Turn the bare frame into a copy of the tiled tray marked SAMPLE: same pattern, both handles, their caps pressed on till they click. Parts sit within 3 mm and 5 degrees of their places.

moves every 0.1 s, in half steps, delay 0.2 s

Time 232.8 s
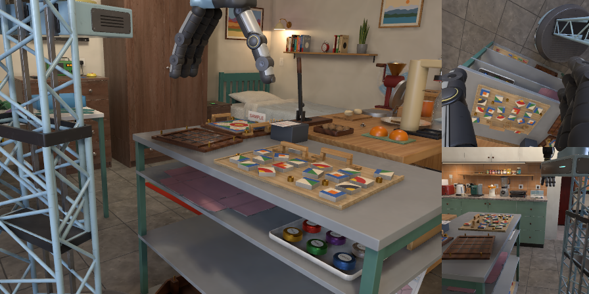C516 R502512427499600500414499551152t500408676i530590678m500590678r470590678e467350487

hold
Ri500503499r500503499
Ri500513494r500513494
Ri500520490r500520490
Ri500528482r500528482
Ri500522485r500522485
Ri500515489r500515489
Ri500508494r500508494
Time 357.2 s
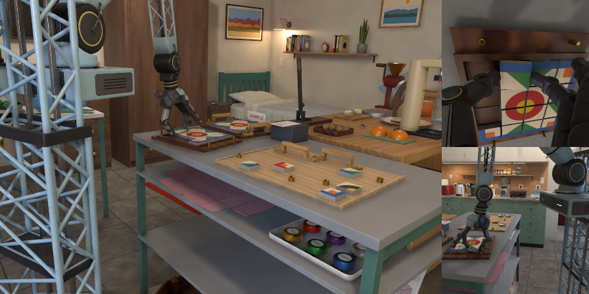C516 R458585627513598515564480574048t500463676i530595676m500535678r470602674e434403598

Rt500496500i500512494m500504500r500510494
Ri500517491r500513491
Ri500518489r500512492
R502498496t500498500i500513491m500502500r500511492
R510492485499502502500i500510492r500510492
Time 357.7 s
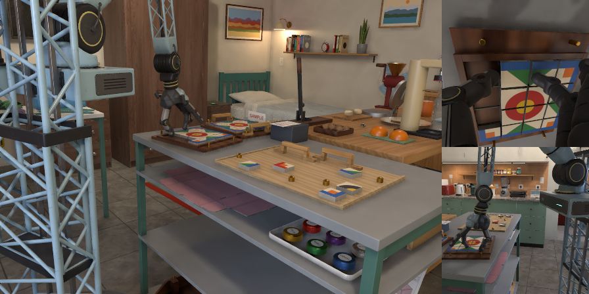C516 R458585627513598515564480574054t500460676i530610669m500538678r470614666e434403598

R521484470i500510491
R536480449497502501500i500508493r500505496
R548478433496502503500r500503497
R556480421495504504500
R562480415495506504500r500503497
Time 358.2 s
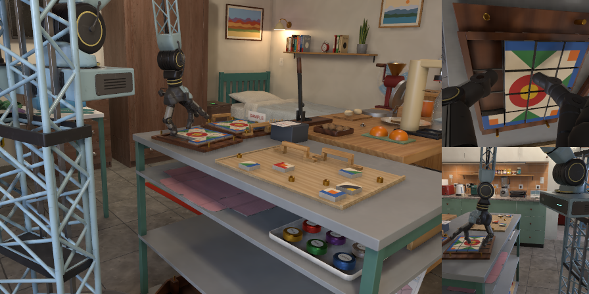C516 R465581617512598513566482573056t500459676i530623658m500539678r470623659e441399589

R562482415
R558484418496504503500
R558488418495504504500
R557490419495504504500
R557492419496504503500
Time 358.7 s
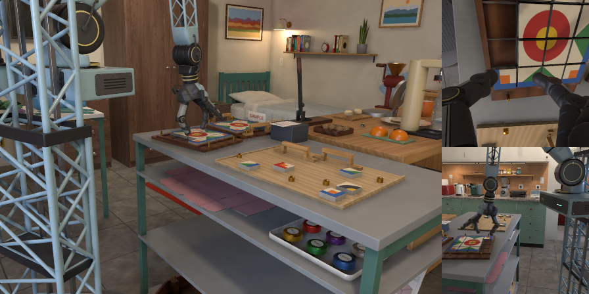C516 R481576594509599510569487571056t500459676i530624657m500539678r470622659e457394569

R558494418496506503500
R561496417495506504500
R563500413495504504500
R563504413496504503500
R561508412496504503500
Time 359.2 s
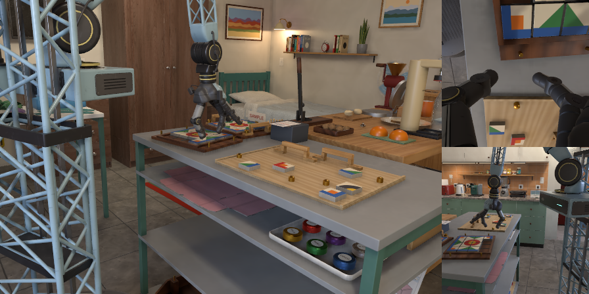C516 R497575571506600506572492568056t500459676i530624657m500539678r470622659e469393548

R561510412495504504500
R562514411495506504500
R563516413496506503500
R562516415496504503500e533522447
R557516419496504503500e530524453
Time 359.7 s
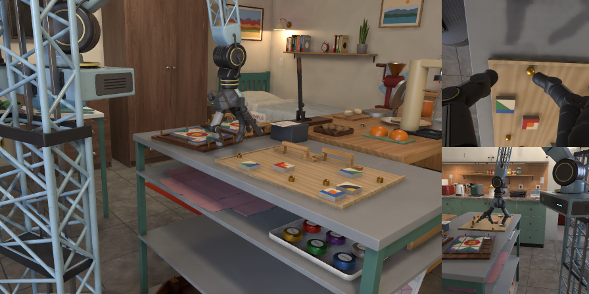C516 R514578547502600503576496565056t500459676i530624657m500539678r470622659e480398528

R553516426496504503500e527524453
R539514444e522520464
R527512462497502501500e516514479
R512506482
hold
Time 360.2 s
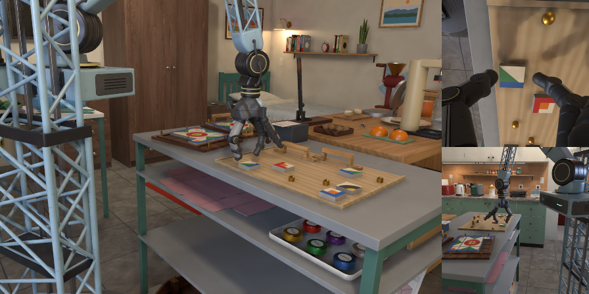C516 R526582530500600501577500563056t500459676i530624657m500539678r470622659e487404516

R500500500
hold
hold
R499508497
R498516492
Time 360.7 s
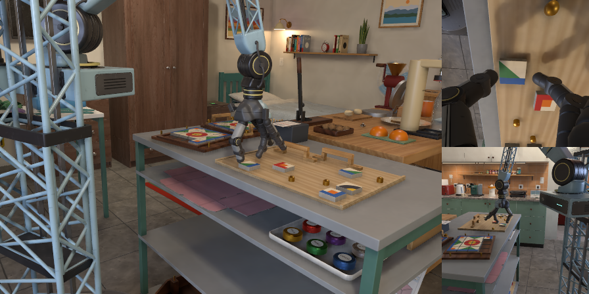C516 R526583529500600500577500563056t500459676i530624657m500539678r470622659e488404516

R499524493
R500528496t500501500m500499500r500503497
R498520499t500504500m500496500
R500510500m500495500
Rt500504500m500495500r500503497
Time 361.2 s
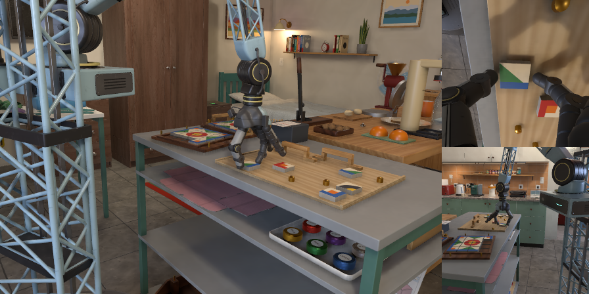C516 R526588528500600500577500563055t500460676i530624657m500538678r470622660e491408517

Rt500504500m500495500
Rt500504500m500495500
Rt500499500
Rt500501500m500498500
R493496508500504500500t500504499i500497503m500493498r500502499
R483490518500510500500t500508498i500493506m500490497r500497502
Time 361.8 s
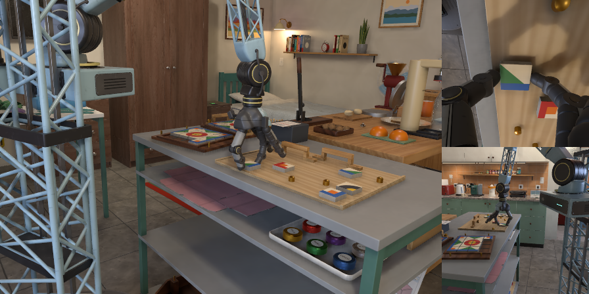C516 R526588528500600500577500563048t500463676i530624657m500534678r470621660e491409517

R470480534501518498500t500508498i500493506m500489497r500493506
R459474551502528496500t500509498i500492506r500492506
R451472562503534495500i500492506r500492506
R446472571503538495500i500492506r500492506
R442472573502538496500i500492505m500489498r500492505
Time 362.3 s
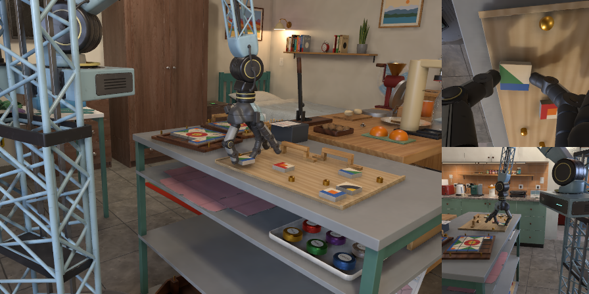C516 R519584536502600501587497549045t500464675i530616664m500533677r470615665e485402527

R443472572502538496500i500492505r500492505
R445478568503538495500i500492505r500497502
R448484563502534496500t500507499i500492505r500495502
R454486559500532496500i500492504r500496502
R456490556500530496500e452490567
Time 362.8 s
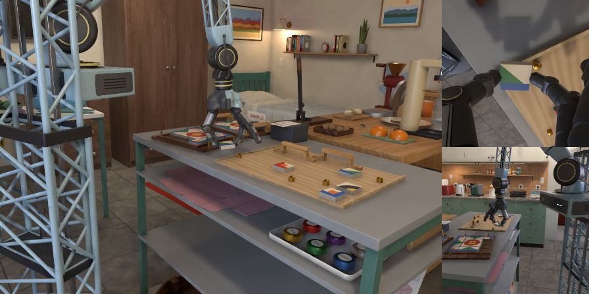C516 R504577555508600501599492515045t500465675i530604672m500533678r470606672e471395548

R456492556500528496500r500495502e452494563
R456496556499530497500i500496501
R453498558499532497500
R454500557500530496500r500496501
R459502551500528496500
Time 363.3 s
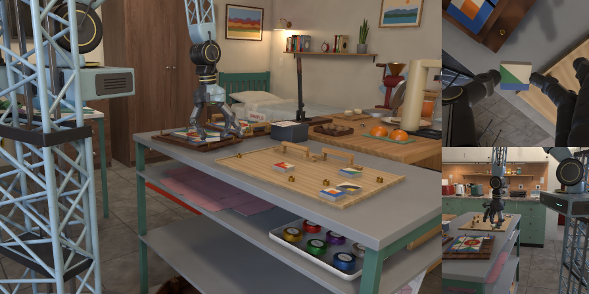C516 R493575570512599498598488487045t500464676i530596676m500533678r470597675e458393567

R462504550499528497500
R460506553497528496500e443512563
R455508558497530496500e441514563
R450512564498536495500e430518571
R445514568497536494500e426522569
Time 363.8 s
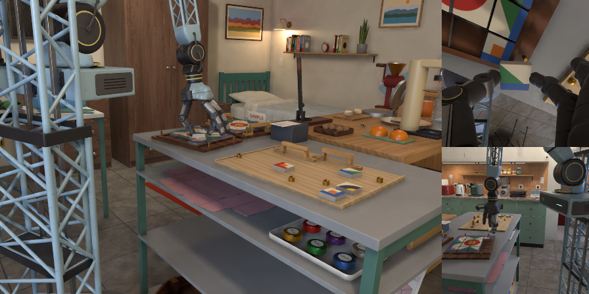C516 R483576583514599494592484463045t500464676i530594676m500533678r470594676e443395584

R452512563497532496500e432522559
R463512548497528496500e445520548
R475510534499520497500e464516533
R485506519500510500500
R494502506
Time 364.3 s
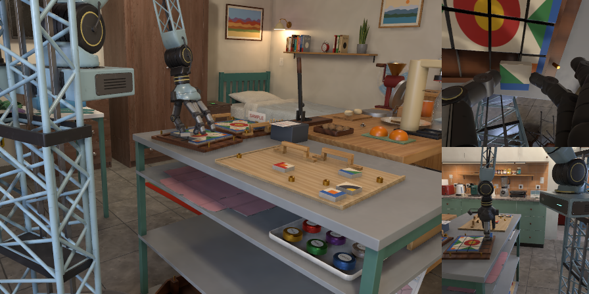C516 R471580599516598487576479438045t500464676i530594676m500533678r470594676e427401599

hold
hold
R499500502
R502506501498500499500
R503512499
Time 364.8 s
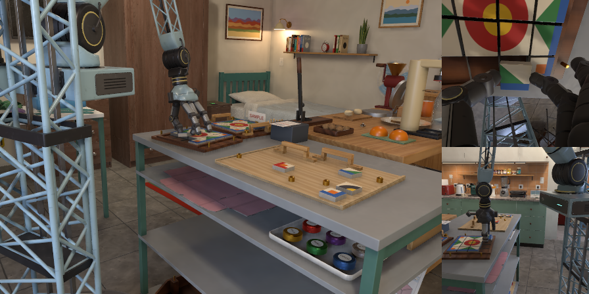C516 R469580601515598486574479436045t500464676i530594676m500533678r470594676e427401599

R502516501
R500514500501502498500
R501510498
R500506500500500500500t500506499m500492498
R500504500t500502500m500497500
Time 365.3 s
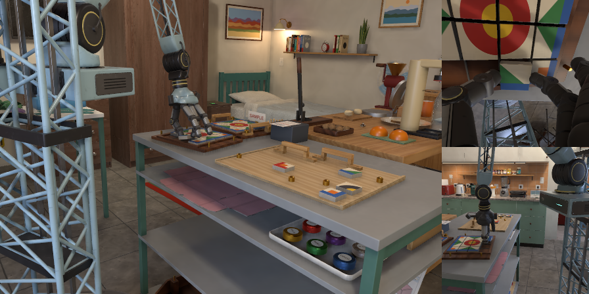C516 R470584601516598486573478435045t500464676i530594676m500533678r470594676e427405603

Rt500499500m500501500
hold
R500500500t500499500m500501500
Rt500499500
Rt500496500i500511495m500504500r500512495
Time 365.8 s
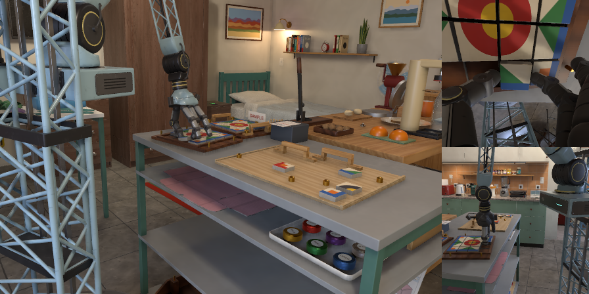C516 R470584601516598486573479435048t500463676i530594676m500534678r470594676e427405603

Ri500520489m500504500r500520489
Ri500518490r500517491
R501498498t500497500i500515490m500502500r500516489
R504488497i500510493r500510493
R510476494i500508494r500508494
